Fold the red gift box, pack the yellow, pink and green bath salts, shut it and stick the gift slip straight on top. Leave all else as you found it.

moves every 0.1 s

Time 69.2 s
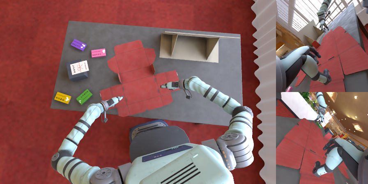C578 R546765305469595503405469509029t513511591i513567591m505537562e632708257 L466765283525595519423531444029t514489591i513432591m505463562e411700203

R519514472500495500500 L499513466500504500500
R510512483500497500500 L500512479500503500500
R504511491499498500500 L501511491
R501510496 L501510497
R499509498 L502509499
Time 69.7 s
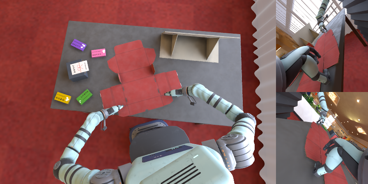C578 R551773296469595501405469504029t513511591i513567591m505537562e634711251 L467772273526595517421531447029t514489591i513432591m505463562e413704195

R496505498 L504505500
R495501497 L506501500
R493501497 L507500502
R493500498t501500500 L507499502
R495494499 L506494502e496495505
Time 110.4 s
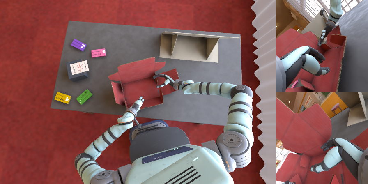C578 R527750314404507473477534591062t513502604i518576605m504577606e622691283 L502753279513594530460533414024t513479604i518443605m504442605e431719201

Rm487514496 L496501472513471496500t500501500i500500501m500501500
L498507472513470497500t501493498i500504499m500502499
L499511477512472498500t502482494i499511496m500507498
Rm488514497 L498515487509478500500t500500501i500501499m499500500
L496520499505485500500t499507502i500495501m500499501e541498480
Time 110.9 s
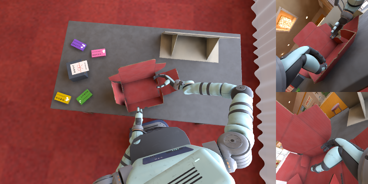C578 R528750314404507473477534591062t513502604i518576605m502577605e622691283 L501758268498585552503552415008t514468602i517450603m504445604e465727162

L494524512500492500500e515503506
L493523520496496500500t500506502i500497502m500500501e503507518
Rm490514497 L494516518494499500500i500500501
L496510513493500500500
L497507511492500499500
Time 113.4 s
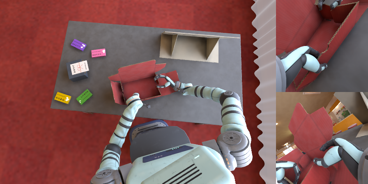C578 R529757313405507469469486594037t517521604i518568605m508574605e614704278 L497768285502595469508469405002t513466602i517451604m504452603e464730211

Rt496485501i500506500m496502500 Lt500497499i500505498
Rt495486500i500505500 Lt500495498i500507498
Rt495486500 Lt500494498
Rt495486500i500503500 Lt500492497i500509497m500501500
Li500510496
Rt494486500m495500500 L499502498t500494498i500507498
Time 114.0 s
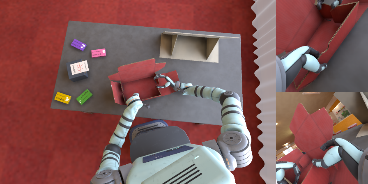C578 R529757313405507469469487594045t519517604i518574605m508576605e614704278 L497768285502595469508469405001t513465602i518451604m504452603e464730211

L498500497503500500500t500498500i500502500e489499497
L498496496509501500500t500501500i499500500m500499500e478498493
L497486496512501500500t500502500i500499500m500498500e481499489
Ri500501500 L497475496513500500500t500502500i500499500m500497500e487501488
L497464496513501500500t500502500i500497500m500496500
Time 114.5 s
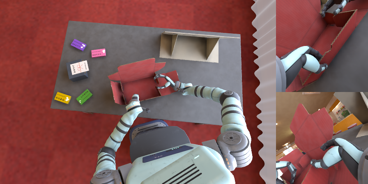C578 R529756313405507469469487594050t522513604i518574605m508576605e614704278 L496762284501599486507486401005t513468603i518450604m504450603e456729206

L497459496513505500500t500507500i500493500m500493500
L495466494511513499500t499515501i500489500m500489501
L493476491509521498500t499516502i500490501
L491485489507527498500t500511502m500493502
L489491487505530498500t500505501m500497501
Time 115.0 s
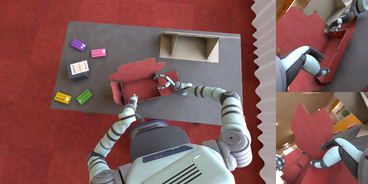C578 R529756313405507469469487594051t522512604i518575605m507576605e614704278 L493747280502600505477506403033t512483605i518438605m503438605e441725201

L487493487505532497500
L483494486505532497500i500499500m500499500
L473496485505532495500t500506500i500493500m500494500
L463498483504531493500t500509500i500491500m500491500
L453499483504529493500i500492500
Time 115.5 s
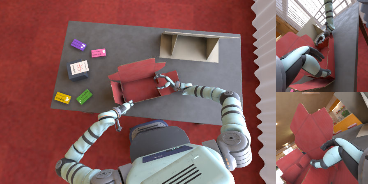C578 R529756313405507469469487594051t522512604i518575605m507576605e614704278 L482744271514598511427517434044t512489605i518432605m503433605e412702197

L446500485504526493500e472454484
L445500491504523492500e491484481
L448500497504522492500e500500491
L458500511504518493500e503505510
L469500526503512495500
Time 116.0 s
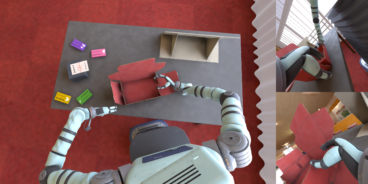C578 R529756313405507469469487594051t522512604i518575605m507576605e614703278 L456744268531595509410532472053t512493605i518428605m503428605e405691192

L479500540501506498500
L486499549
L494499547
L500499539t500501500i500499500m500499500
L507501527500499500500
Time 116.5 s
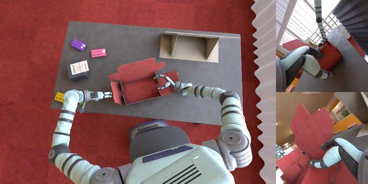C578 R529756313405507469469487594051t522512604i518575605m507576605e614703278 L450744290534594508409535478053t512494605i518428605m503428605e411695214

L515502516501499498500
L522505510502500495500
L528509508502500491500t500502500i500498500m500498500
L532512508503499489500i500497500m500497500
L534514508503499489500i500498500m500498500
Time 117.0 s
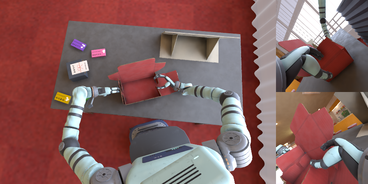C578 R529756313405507469469487594052t522512604i518575605m507576605e614703278 L463748297545588511414547479057t512495605i518426605m503426605e419703220

L532514508501500495500t500503500i500497500m500496500
L528512507499500503500e509504510
L522509505498500509500t500504500i500493500m500495500e502498509
L516507504498500511500i500496500e500496508
L510505503498500510500i500498500m500495501
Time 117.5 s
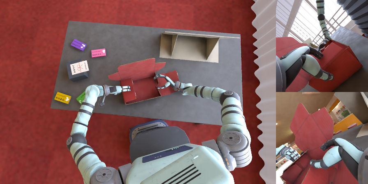C578 R529756313405507469469487594051t522512604i518575605m507576605e614704278 L477754300541591510412542478065t512499605i518421606m503422605e424705225

L506503502498500507500
L503502501499500504500
hold
Lm500501500
Li500501500
hold
Lm500502500
L500500500
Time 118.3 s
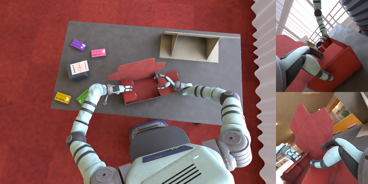C578 R529756313405507469469487594051t522512604i518575605m507576605e614704278 L478755300534593509409536477067t512500605i518421605m503419605e424704227

R500506499500498498500 Lm500503500
R500508499503496497500
R500509498504495496500
R500509498504495495500 Lm500503500
R501509498504495495500
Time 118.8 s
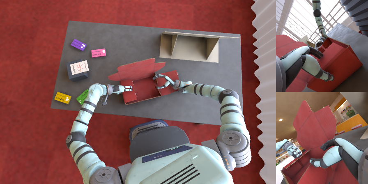C578 R528757313408513463461482590049t526514604i518575605m507576605e613703280 L478756300535593509409536477067t512500605i518422605m503420605e424704227

R502509498504495495500
R502509498503496496500 Lm500503500
hold
R501508497500499498500 Lm500503500
hold
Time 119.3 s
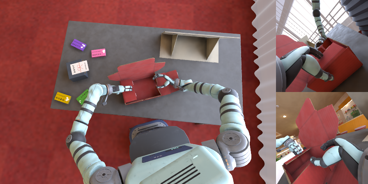C578 R528758314410518460457479588046t527517603i518575605m507577605e612701281 L478756300535593509409536478067t512500605i518422605m503421605e424704227

Lm500503500
hold
Lt500501500i500498500m500502500
L503503500499499503500
L506508499498499506500i500501500
L506510499498499507500t500497500
L504511500498500507500t501489501i500508501m500503501
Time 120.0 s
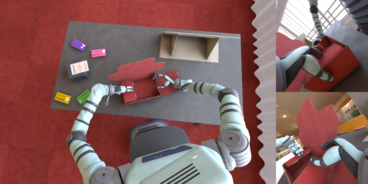C578 R528758313410518460457479588046t527517603i518575605m507577605e612701281 L479759300528596507407529476066t512501605i518421605m503422605e425704228

L501510500498500507500t501481500i500511500m500506500
L500509500498500507500t500490500i500506500m500503500
L499509500499500507500t500496500m500502500
L500509500499500506500t500497500m500501500
L499508500499500505500t500496500i500504500m500504500
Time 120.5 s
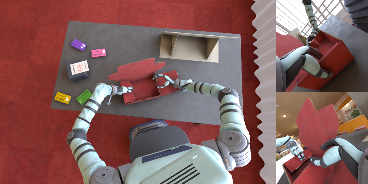C578 R528758313410518460457479588046t527518603i518575605m507577605e612701281 L479764300516599504405517475052t513492605i518428606m503426605e426703230

L498507499498500505500t500497500
L498506499498500505500t500497499i500504500
L497506499499500504500t500496499i500504500m500503500
L497505499500500503500t500496499i500505500m500504500
L497504499499500504500t500496500i500505500m500505500
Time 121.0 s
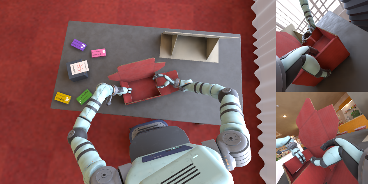C578 R528758314410518460457479588046t527518603i518575605m507577605e612701281 L477768299509600502404509475043t513486604i518432606m503431605e426703231

L498503499499500504500t500496500i500506500m500505500
L498503500499500503500t500496499i500506499m500505499
L497501500t500495499i500506499m500505499
L497499500500500500500t500495499i500506499m500505499
L497498500501500498500t500495500
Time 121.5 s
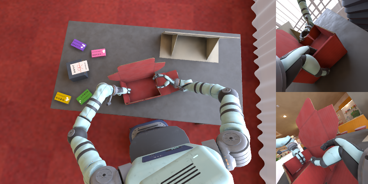C578 R528758314410518460457479588045t527518603i518575605m508577605e612701281 L475769299505600501403505475031t513480604i518437605m503437605e426702232

L497498500t500494499i500506499m500505500
L496498500500500498500t501494499i500507499m500505500
L496497500500500498500t501494499i500509499m500506500
L497497500501500498500t501493499i499510499m500507499
L496496499501500498500t500493498i499511498m500508498
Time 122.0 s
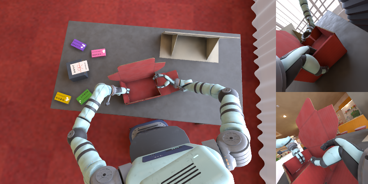C578 R528758314410518460457479588046t527518603i518575605m508577605e612701281 L474769299509600502404509475023t513474603i518439605m503438606e426703231

L495496499501499498500t500492498i499512498m500509498
L495497500501499498500t501492498i500513497m500509497
Lt501492498i500514497m500510497
L496498499t501491497i499515496m500511496
Lt501491497
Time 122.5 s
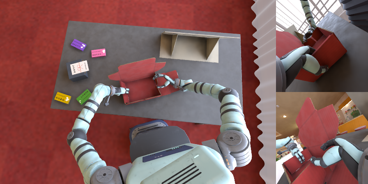C578 R529758314410518460457479588046t527518603i518575605m508577605e612701281 L474768299511599503404512475020t513472603i518440606m503439606e425703229

Lt501490496i499515495
Lt501490497i500514496m501509497
Lt501487496i500516496m501511497
Lt502487495i499515495
Lt502486495i499516495m500510497
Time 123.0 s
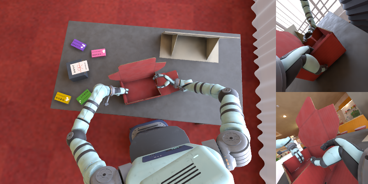C578 R528758314410518460457479588046t527518603i518575605m508577605e612701281 L473768299511599503404512474011t513468602i518446605m504445605e425703229

Lt502485494i499516495m500510497
Lt502485493
Lt502483493i499514495m500508498
Lt502482492i499515494m500508497
Lt502481491i500516493m500509496
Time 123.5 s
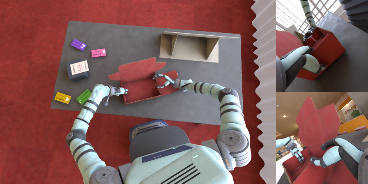C578 R528758314410518460457479588046t527518603i518575605m508577605e612701281 L473768299511599503404512475004t513466602i516450604m503449604e425703229

L500498501t503479490i500517493m501510496
L500497501t503478489i500518493m501511496
Lt503477488i499518492m501511495
Lt503476487i500519491m500512495
Lt503475486m500512494
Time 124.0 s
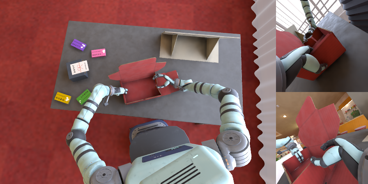C578 R528758314410518460457479588046t527518603i518575605m508577605e612701281 L473767299511599503404512475003t513466602i516451605m504450605e425703229

Lt503474485i498520490
hold
L500498501t505473484i502522489m501513493
hold
Lt504472483m501514493
hold
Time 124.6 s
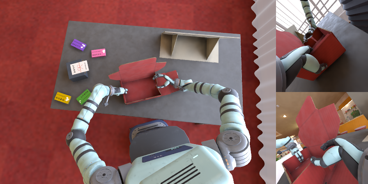C578 R528758314410518460457479588046t527518603i518575605m508577605e612701281 L473767299511599503404512475003t513466602i517451605m504450605e425703229

hold
L500500501504500501500
L499503502509500502500
L499504503512500503500
L499504503514500503500
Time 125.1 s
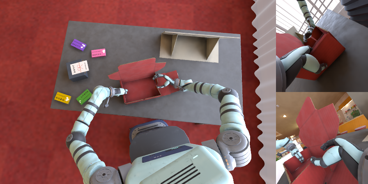C578 R528758313410518460457479588046t527518603i518575605m507577605e612701281 L473769300509599514404512476003t513466602i517451604m505450605e424705226

L499504503514500503500
L499505503513500503500t503475487i500520491
L498505502509500502500t501488495i500509497m499506497
L499506502504500501500t500501500i500499500m499500500
L499507502t500501500m500499500
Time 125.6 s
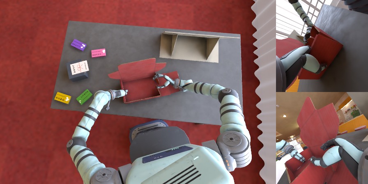C578 R528758313410518460457479588046t527518603i518575605m507577605e612701281 L472770301506594532403513479005t513467602i517450605m505449606e424708220

Lt500502500i500499500m501499500
L499506501t500502500i500498500m501498500
Lt500503500i500498500m501497500
Li500498499m500497499
Li499498499m500499499
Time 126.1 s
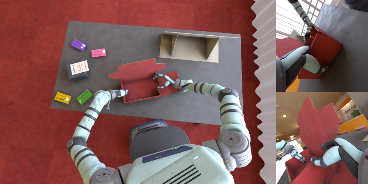C578 R528758313410518460457479588045t526518603i518575605m507577605e612701281 L472770302506594533403513479012t513470602i517447605m506446606e424708220

Lt500503501i500499500m499500500
Lt500504501m499500500
Lt500504502m499500500
Li501500501m499500500
Lt500502501m499500500
Li501500500
hold
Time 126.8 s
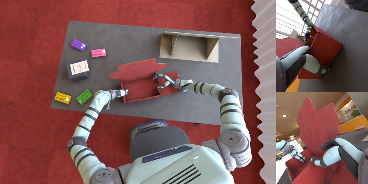C578 R528758313410519460457479588045t526518603i518575605m507577605e612701281 L472770302506594533403513479018t513476604i518446605m504445605e424708220

L499507500
L499510500i500499500
L499511500
hold
L499507500499500502500t500506500i500495500m500495500
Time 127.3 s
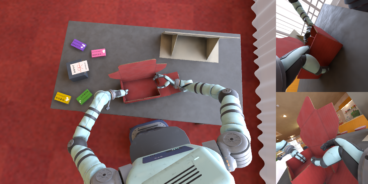C578 R529758313410519460457479588045t525518603i518575605m507576605e612701281 L472770301506595532403513478018t513476604i518445605m504445605e425708221

L499499501497499504500i500494500m500494500
L500491501495499504500
L501483500494498504500
L502476497493499503500
L503471494491500502500
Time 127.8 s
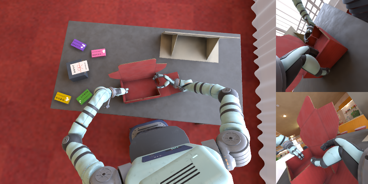C578 R528758313410519461457478588046t525517603i518575605m507576605e612701281 L472762300499598521403504476030t513481604i518439605m504439605e421702224

L504471492490500501500
L503475492491499500500
L502480494493499500500
L502485496495500500500
L501491497496501500500
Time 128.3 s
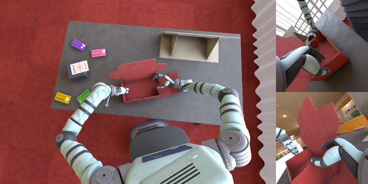C578 R528758313410519461457479588046t525517603i518575605m507576605e612701281 L473751297498600508403500474030t513481604i518439605m504439605e416694228

L501496499
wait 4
L501499500
hold
hold
R504496497t489486501i500501500m498500500 L524499511498496499500t500499500i500501500m500502500
R508486498500499499500t488496501i500498500m496497500 L546501521496493499500t500496500i500502500m500501500
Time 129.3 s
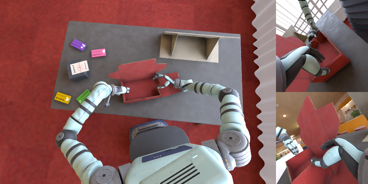C578 R529757313410519460457479588049t522514604i518575605m505576605e614700281 L477751298499600505404501473030t513481604i518439605m504440605e419694231

R515483502505496498500i500492500m498492501 L549505521496494499500t501488498i500506499m500503499
R521485504511493495500t496507499i500496500m499498500 L541511516497495499500t500498500i500501500m500501500
R528490503518489492500t500523496i499487499m500493499 L526523509498496500500t500503500
R533495503524486491500t499501500i500498500m500497500 L513532503500498500500t499506501
R535497504526485490500i500497500m500495500 L504533499
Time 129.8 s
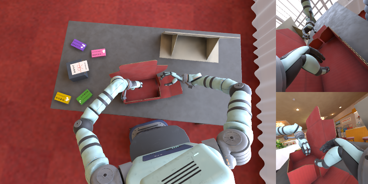C578 R542752315420540455441463572030t513524603i517565605m504569605e621690284 L496761307500600499406500465025t513479604i518441605m504441605e434700242

R535498504527484489500m500497501 L501527499
R536498504527484489500 L500519499
R537499504527484489500 L500513499
R537499503527484489500 L499510499
R536498503526484489500 L499508498
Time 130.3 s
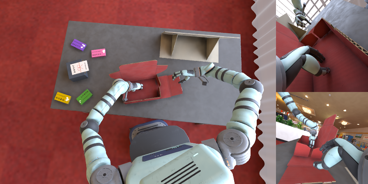C578 R563753318444575465417451528040t512514604i518566605m504566606e628679285 L496771307500600500406500465027t513481604i518441605m504441605e439705241

R535499503526484489500 L499508498
R533502503525485490500 L499508498
R526508504521488491500
R519514504516491493500 Lt500499500
R509522503510494496500 Li500500501m499499501
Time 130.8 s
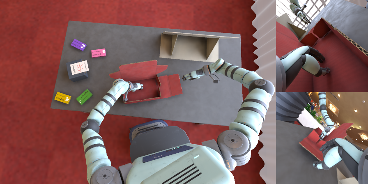C578 R580757320464593490408463487040t512514604i518566605m504566606e632673284 L496771307499600500407499465027t513481604i518442605m504442605e440705241

R500528503505497498500 Lt500498500i500499501
R494526502 Lm499498501
R490520501500500499500
R487507500e490504505
R485494498
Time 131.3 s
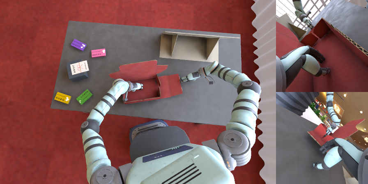C578 R578769321466594493408465483038t512514604i518566605m504563605e625682286 L496771307500600500406500465027t513482604i518442605m503442605e440705241

R482479497 Lt500497501i500498501m500497501
R479470496m499505501
R476471496m499506501 Lt500496500i500497501
R476476496m499507501 L498509498t500496500
R476479496i500502500m499508501 Lm501498500
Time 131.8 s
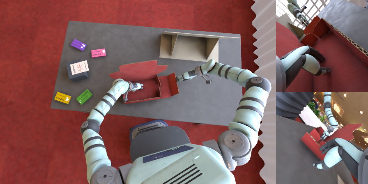C578 R567757320466594494408466483038t512514604i518565605m503563605e629671287 L496771307500600500406500465027t513481605i518442606m503441605e440705241

R478485496500500501500i500501500
R484506497499500506500m500506501 Lt500496499i500497500
R488528498497500511500i500499500
R485535498497500515500 Lm500501500
R478530496497500517500t501498500i500501500
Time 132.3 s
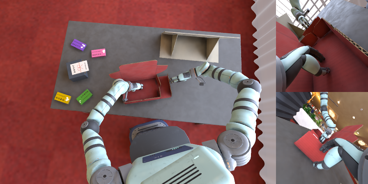C578 R558763318453588491414452484042t512514604i518565605m503570606e623683287 L496771307500600500406500465028t513480604i518441605m504439605e440705241

R475513495497500517500 Lm499502501
R474495495497500515500t500496500i500503500m500504500
R473484495498500511500t500497500i500503500 Li500497501m499502500
R473479495499500508500t500497500i500503500m501505500
R475478495t500497500i500504500m501506500
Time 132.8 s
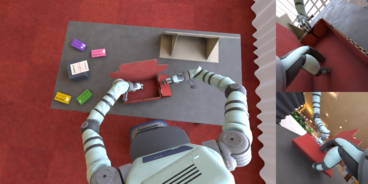C578 R544760315433573487429431486048t512509604i518569605m503571605e616693285 L496771307500600500406500465028t513481604i518441605m503441605e440705241

R477480496t500497500
R477484497501500494500t500495500i500506500m500503500 Lt500495500
R477488497502500488500m499500500
R477494496502500484500t501495500i500507499m499501500 Lm501501501
R478499496503500482500i500504500 Lm501500500
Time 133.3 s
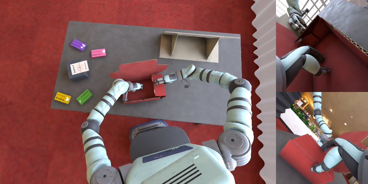C578 R532754313444582489419443485062t512501604i518576605m503575605e617684290 L496771307500600500406500465027t513480605i518441605m503442605e440705241

R482502497503500484500t501496500i500503500m500504500
R487503498502500486500t500497500m500504500
R491503499502500490500m501504500
R494502499502500493500
R497501500t500502501m500500501
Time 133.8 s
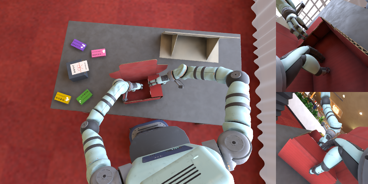C578 R526756312465593493408464483071t513496604i518579605m504580605e610675295 L496771307500600500406500465026t513480605i518441605m504442605e440705241

Rt500503501m500499500 Lt500496499i500498501
Rt500504501
Rt500508501i500496501m500498500
Rt500516501i500490501m500496500 Li500498501
Rt501525500i499484500m500493500
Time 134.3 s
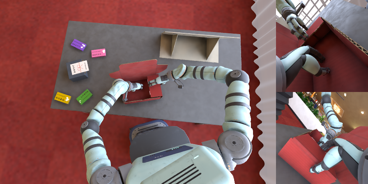C578 R526756312465594494408465483064t513501605i518576606m504578605e610675296 L496771307500600500406500465027t513481604i518441605m504442605e440705241

Rt500521500
Rt500514499i500492499m500495500
Rt500507499i500499500 Lt500494499
Rt500503499i500503500m499500500
R497499498500500499500t500502500m500501500
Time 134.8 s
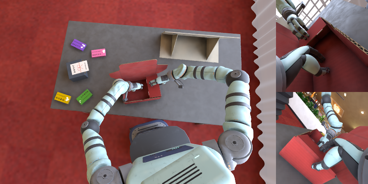C578 R527756312465594494408465483049t513508605i517566606m504571605e610675296 L497771307501600500406501465025t513479604i518443605m504442605e440705241

R497504494500502497500t500502500i500501500m500501500 Lt500496500
R497509490501503494500i500497500m500499500 Li500496501
R497511492501502493500t501502501i500497500m501500500 Lt500498500
R498511496501501492500i500498500 Lt500499500
R499511499501500492500t501502501i500501500m500502500 Lt500500501i500496500
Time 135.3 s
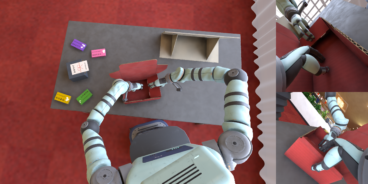C578 R526761309475597496404475485052t512505605i517566605m504572605e607673297 L496771307501600500406501465023t513477604i518442605m504442605e440705241

R500510500501500493500t501503500i501500500m500501500 Lt500501500
R500509500501500494500t500496499i501498500m499499500
R501508501501500494500t500501500i500494500m500497500 Lt500503501i500496501
R502507501501500495500i500494499 Lt500503501
R503507501501500495500t500503500i500494499m500497500 Lt500504501i500496501
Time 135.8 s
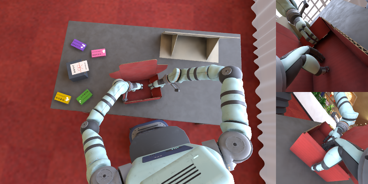C578 R527766309486599498402486485050t513505605i518564605m504571605e600672299 L496771307500600500406500465023t513477604i518441605m504442605e440705241

R503506501500500495500t500503500m500497500 Lt500505501m499499500
R503505501500500496500
R504505500501500497500t500502500i500496500m500497500 Lt500506501
R503504500501500497500t500502500 Lm500499501
R503503500500500497500t500502500i500496500 Lt500507502
